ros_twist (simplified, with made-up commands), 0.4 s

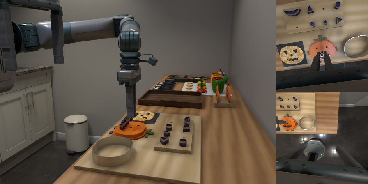R 506 -127 303, 0 0 -100, 0 -100 0, 128. L 581 212 84, 1 0 -100, 16 -99 0, 16. Base. Camera 935 -532 352, -39 89 -22, 92 40 -1

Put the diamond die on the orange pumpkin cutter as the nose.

right_twist: {linear: {x: 0.001, y: 0.000, z: 0.000}, angular: {x: 0.00, y: 0.00, z: 0.00}}
right_gripper: {position: 0.128}
left_twist: {linear: {x: -0.001, y: -0.001, z: -0.038}, angular: {x: 0.00, y: 0.00, z: 0.00}}
left_gripper: {position: 0.000}
cmd_vel: {linear: {x: 0.000, y: 0.000}, angular: {z: 0.000}}
